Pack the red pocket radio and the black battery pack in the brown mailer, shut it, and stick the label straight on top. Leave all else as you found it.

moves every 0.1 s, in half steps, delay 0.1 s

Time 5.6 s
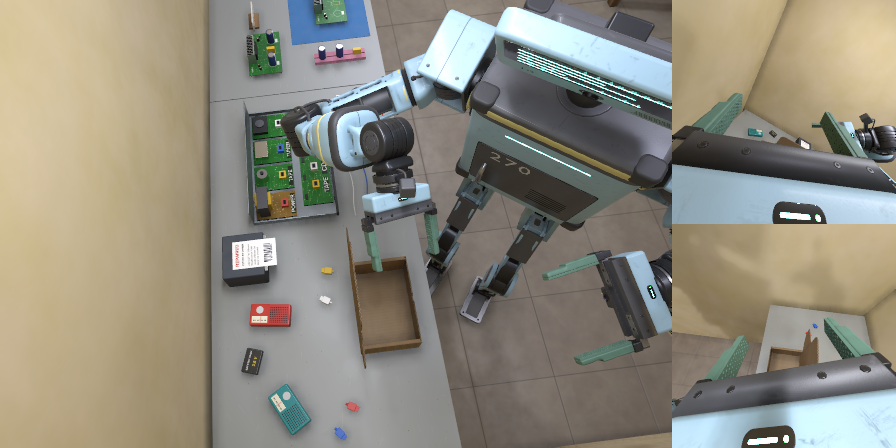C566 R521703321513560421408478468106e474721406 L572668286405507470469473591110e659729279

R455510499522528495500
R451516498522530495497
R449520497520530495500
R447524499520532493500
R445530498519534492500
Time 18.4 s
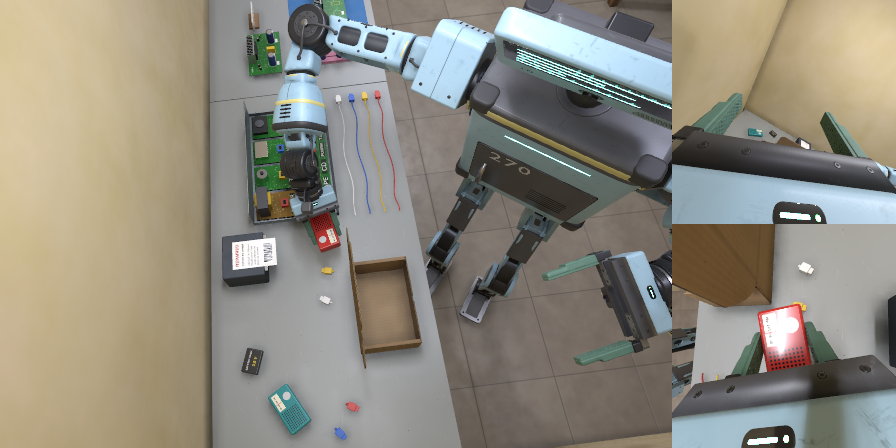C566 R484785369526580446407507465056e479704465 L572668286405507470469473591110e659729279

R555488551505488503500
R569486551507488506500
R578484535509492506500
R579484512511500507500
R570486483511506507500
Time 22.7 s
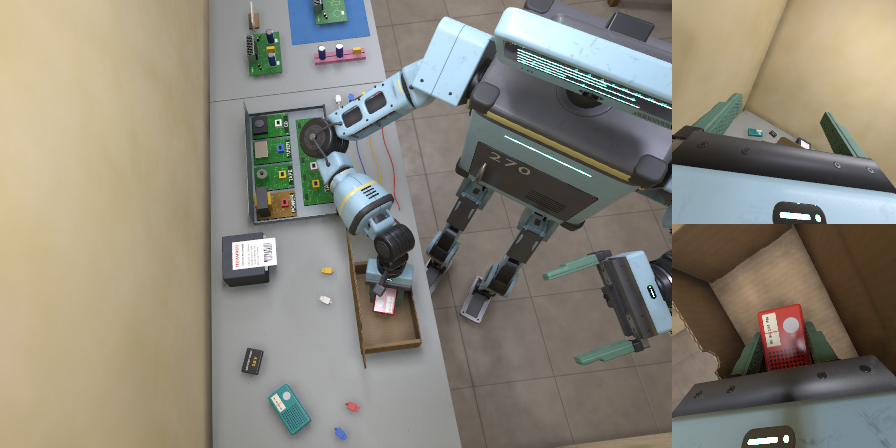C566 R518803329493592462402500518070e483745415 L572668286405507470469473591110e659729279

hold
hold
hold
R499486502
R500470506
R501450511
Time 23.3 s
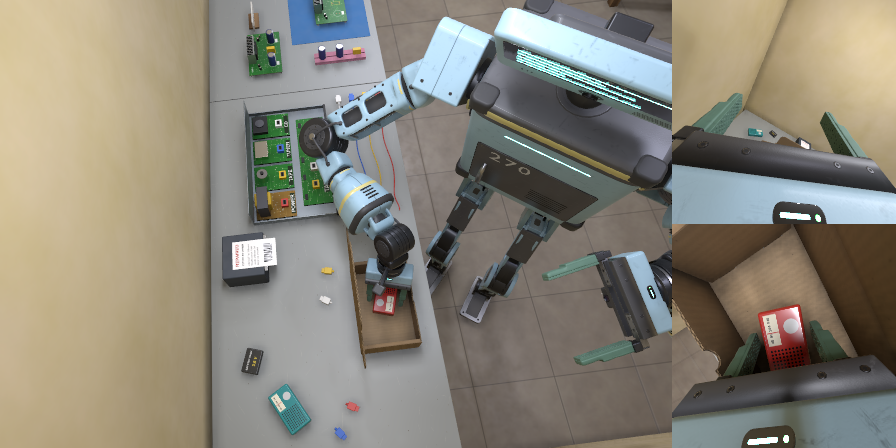C566 R518800329493592462402500518070e482744415 L572668286405507470469473591110e659729279

R504434516
R503422519
R501424527500498500500
R497444543498490501500
R493468560496484501500
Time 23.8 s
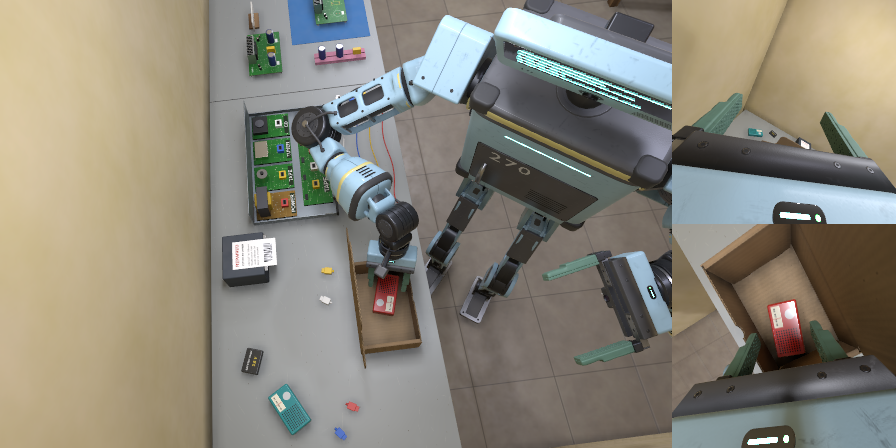C566 R519782336494592461401499515070e478736420 L572668286405507470469473591110e659729279

R488494578494478500500
R483512591492474500500
R477524597490474499500
R472526594488474499503
R464528590488478497500
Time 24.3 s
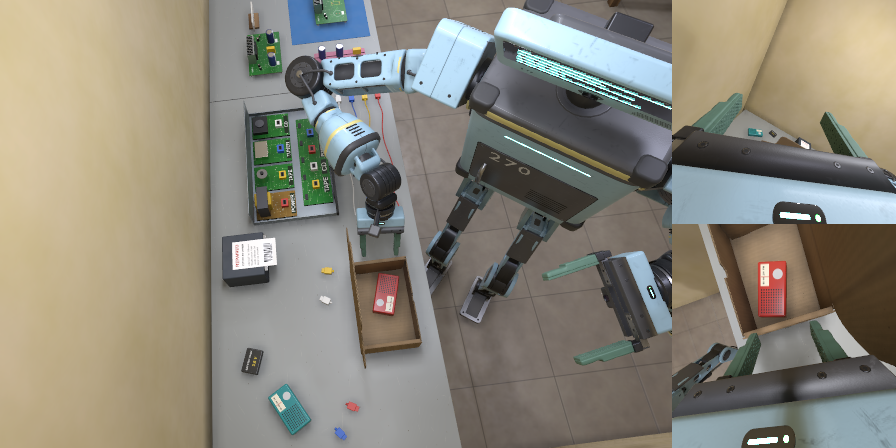C566 R514785360503588453400499492071e476721451 L572668286405507470469473591110e659729279

R456532584490482497500
R442534574490488499500
R431530559488494497500
R420524531488500497500
R411516502490506497500
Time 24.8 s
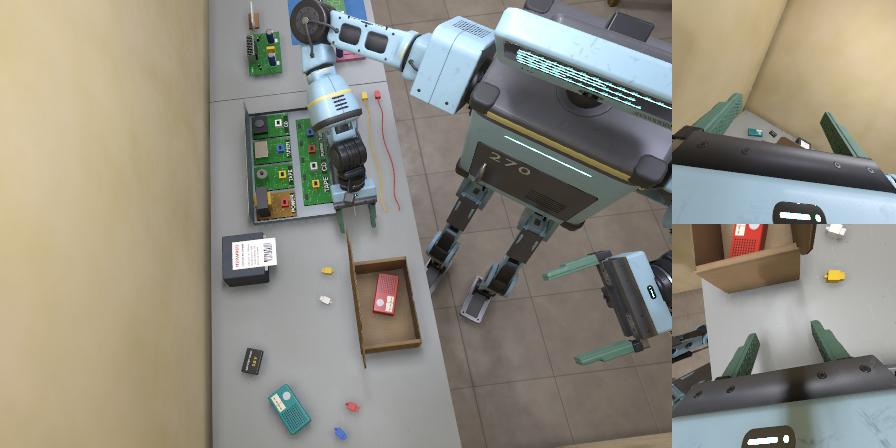C566 R498793377509583445401500483073e481702468 L572668286405507470469473591110e659729279

R411502469492512500503
R417488445492514500500
R428480428492512500500
R435474417494512500500
R443472411494512500500
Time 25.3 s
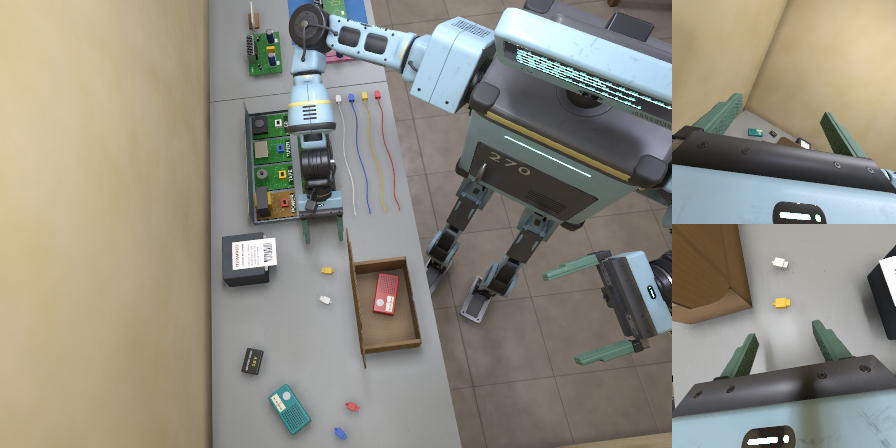C566 R476790363503579439400500494076e478708463 L572668286405507470469473591110e659729279

R447472408494512500500e483540448
R450474406492510500503
R450476404490510499500
R452486405490510499500
R450492404487512501500
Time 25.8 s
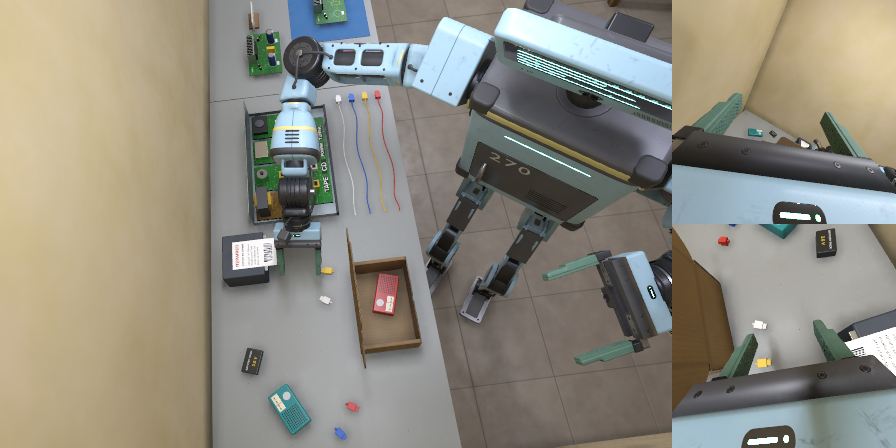C566 R463783338498574433400500504079e475720447 L572668286405507470469473591110e659729279

R448500406485514502500
R444508407484516504500
R441516410484518504500
R438522414483522504500
R436522421483524504500e516538422
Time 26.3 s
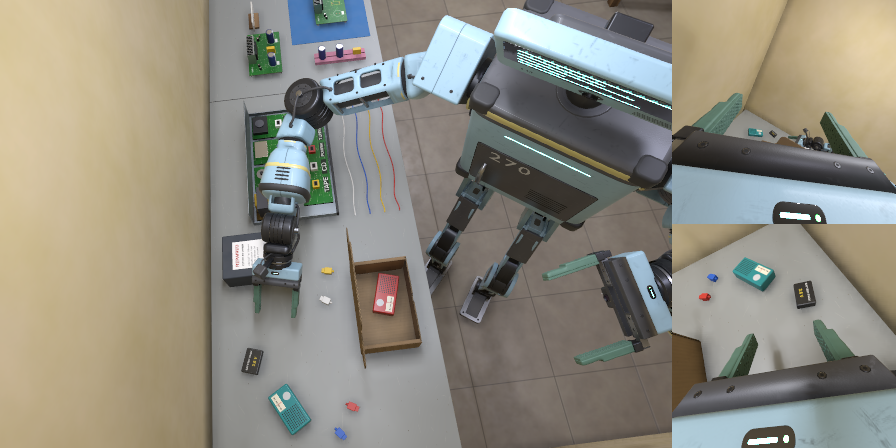C566 R447786313485564424402500519079e476733426 L572668286405507470469473591110e659729279

R441520431486522505500e520530424
R455512449491518504500e518522440
R471508468493512502500
R483506487
hold
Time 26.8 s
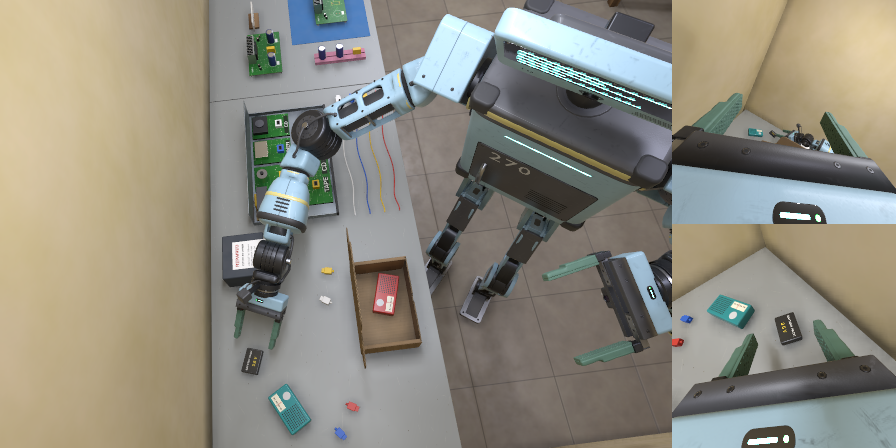C566 R437789301474557422405500531079e479737413 L572668286405507470469473591110e659729279

hold
hold
R498510493
R495520486
R494532476
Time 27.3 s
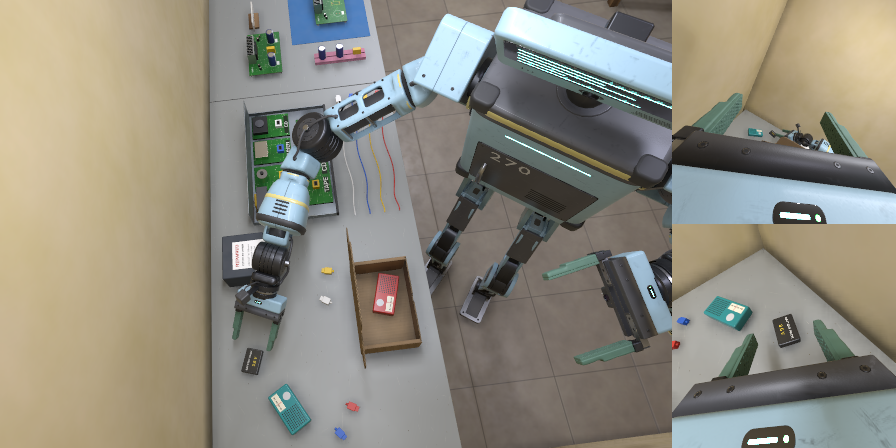C566 R436791300474557422405500532079e480738410 L572668286405507470469473591110e659729279

R489538470502498501488
R491540471
R490536475500498500484
R492532481
R495526486
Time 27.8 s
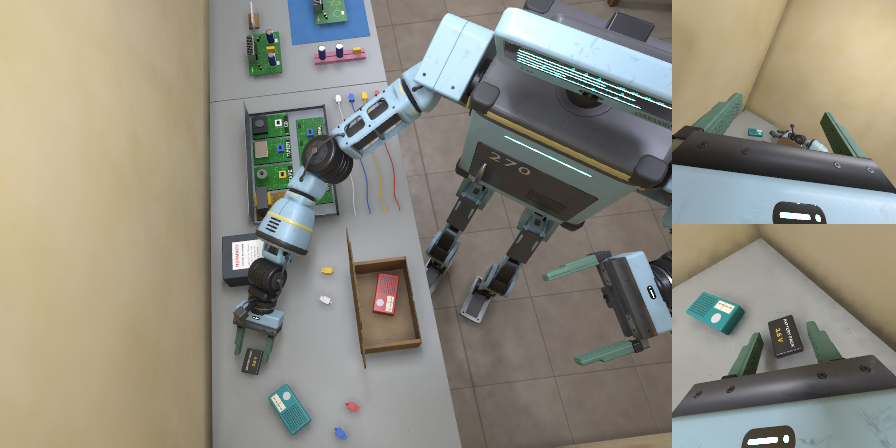C566 R434801293476557422405500530062e487742396 L572668286405507470469473591110e659729279

R496518491
R498512493
R499506498
hold
hold
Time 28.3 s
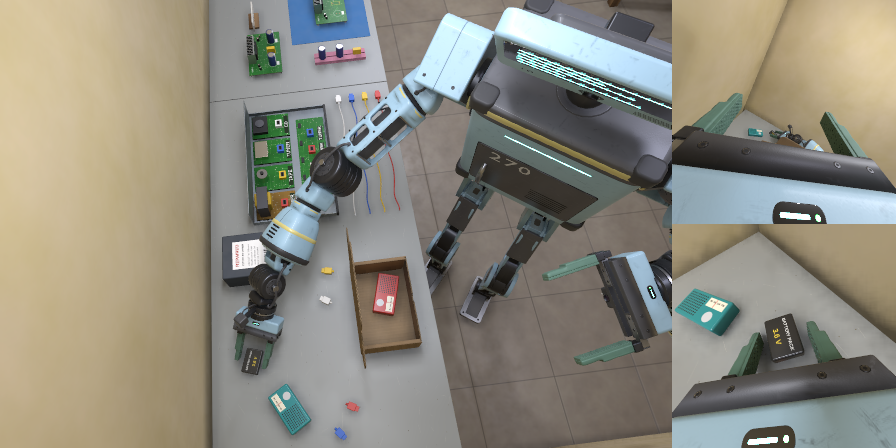C566 R433803291476557422405500530062e490743391 L572668286405507470469473591110e659729279

R500500500500500500474
hold
R500500500
hold
hold
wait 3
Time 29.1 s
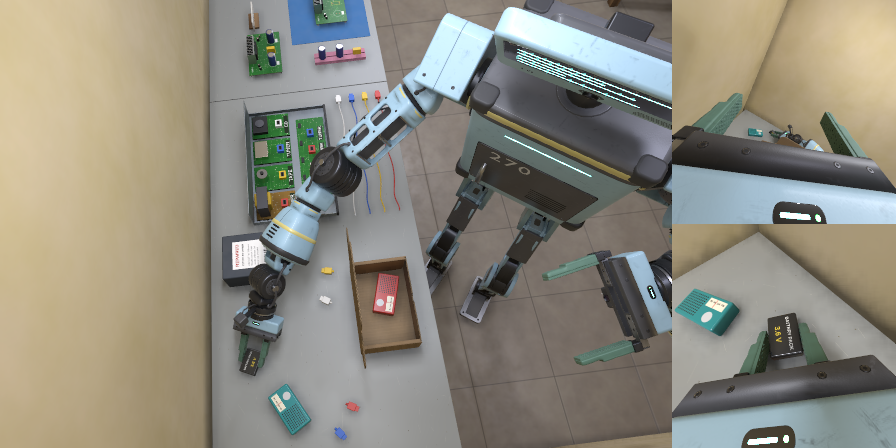C566 R433803291476557422405500530042e490743391 L572668286405507470469473591110e659729279

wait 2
R500490500
R499480504499500502500
R501466513495500503500
R504458524491500502500
R509454537489500503500
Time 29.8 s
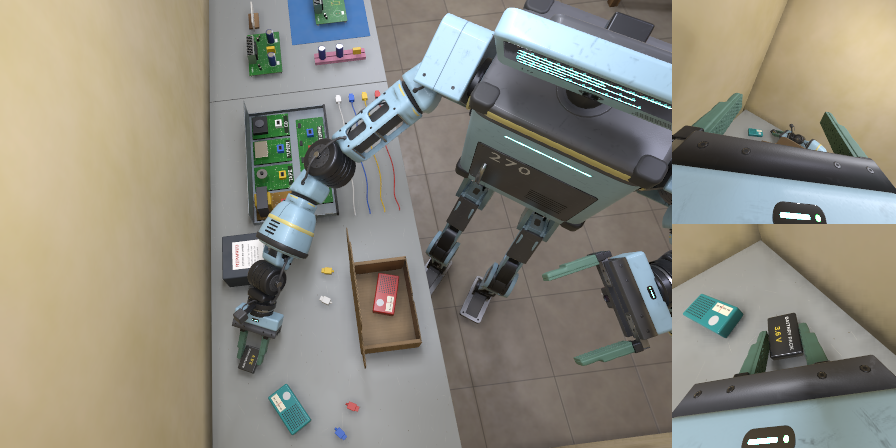C566 R434797294474555420405499530042e485741400 L572668286405507470469473591110e659729279

R515456547486500505500
R521460555484498504500
R525460562484498504500
R528460573484500506500
R530460582482500506500
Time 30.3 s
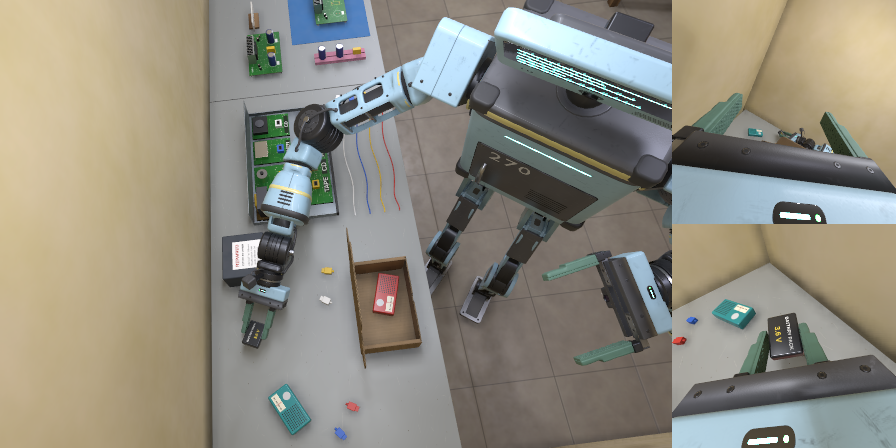C566 R439786310472543414405498530042e481743426 L572668286405507470469473591110e659729279

R535460588484498506500
R538464591486498507500
R542470592486498505500
R545476590489498503500
R545478588491498504500
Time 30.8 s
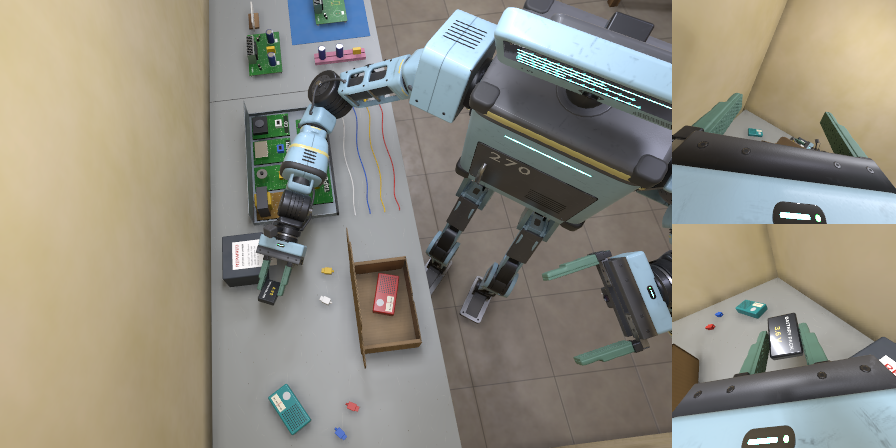C566 R450777334472530409404497529042e490746456 L572668286405507470469473591110e659729279

R547484589491498504500
R551486590491498502500
R555488591493498502500
R557492589495496503500
R562496588496496501500
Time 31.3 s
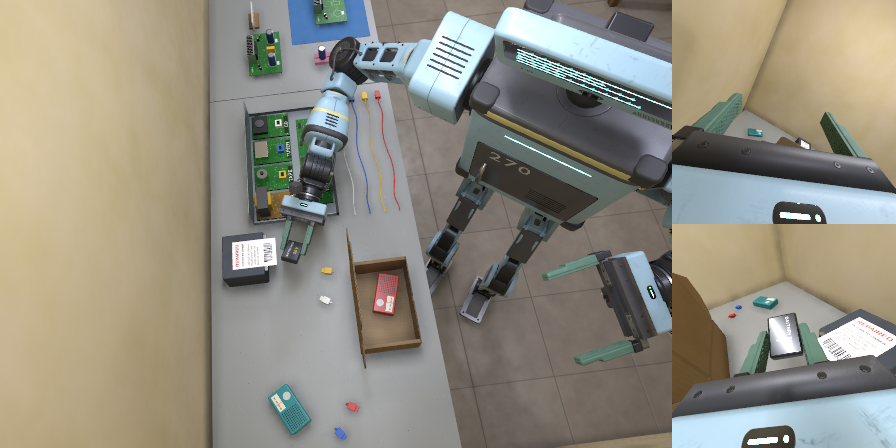C566 R465773357474524406403496525042e504741480 L572668286405507470469473591110e659729279

R567498584498496499500
R570500580498496499500
R578504572502494501500e545442557
R585506563504492499500e541442548
R591510538509490496500
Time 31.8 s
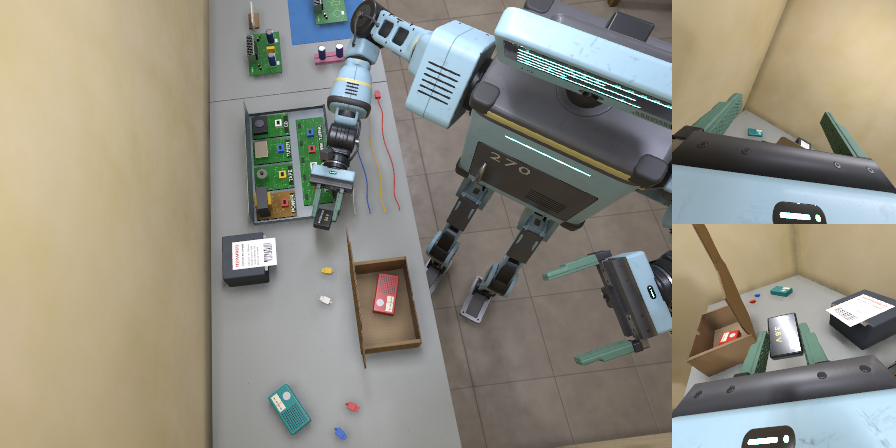C566 R486773377480525405402496520042e518727496 L572668286405507470469473591110e659729279

R596514512514488495500
R590516478516488496500
R580516448517486496500
R565512424519486497500e514602454
R550510410519488497500e506620429
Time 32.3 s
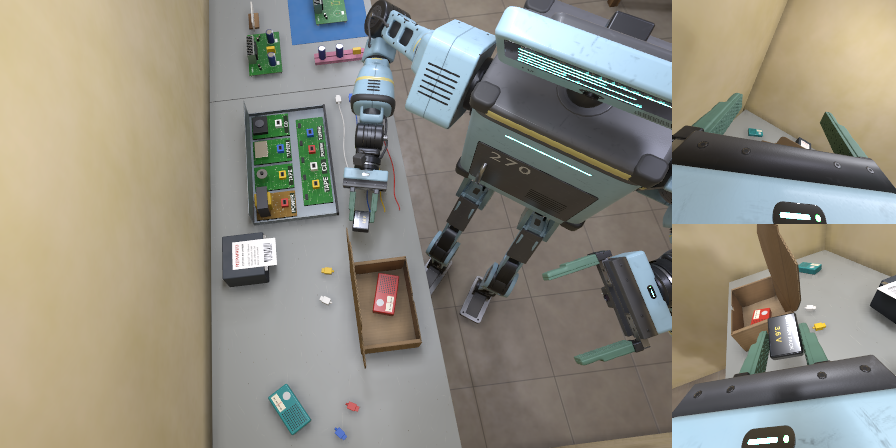C566 R508776369491539408400497508042e526739494 L572668286405507470469473591110e659729279

R540508403517490496500e487616406
R530508400516490496500
R522508398515492498500
R519504395515492498500
R517502395515492498500
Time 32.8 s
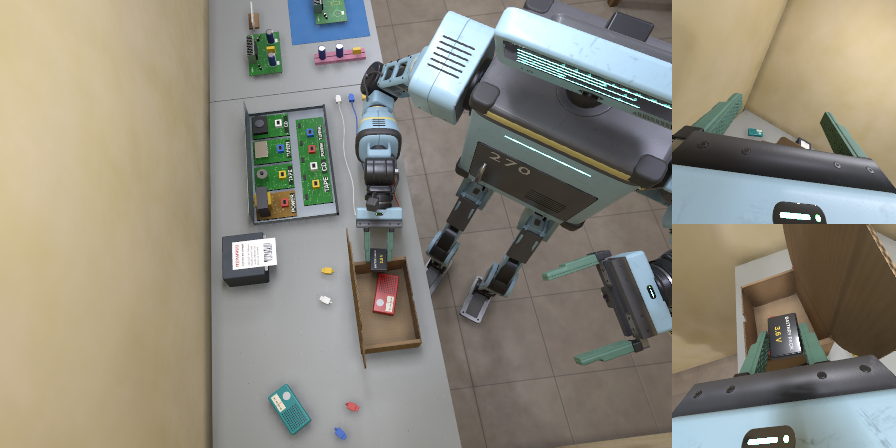C566 R516778342499552415400499500042e520766465 L572668286405507470469473591110e659729279

R515502394515492500500
R512502398513494499500
R509500403511494499500e478514379
R505500425508496500500e476500409
R502500451506498502500
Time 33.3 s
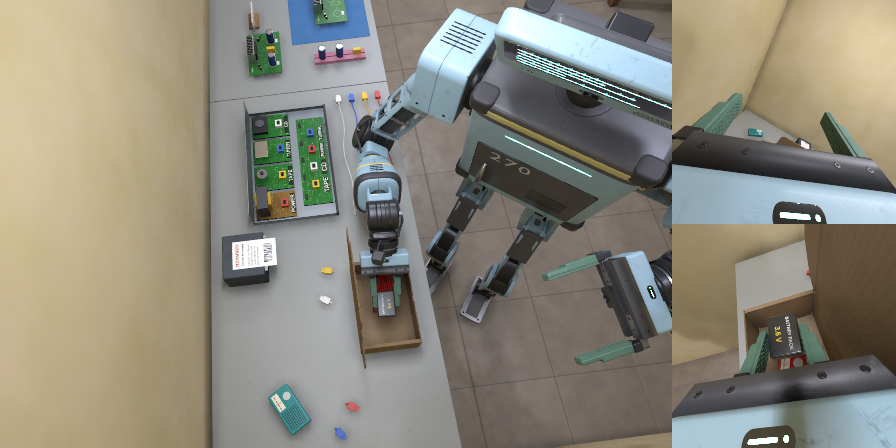C566 R518779316504562421400500495042e514773432 L572668286405507470469473591110e659729279

R502500476
hold
hold
hold
R497508495
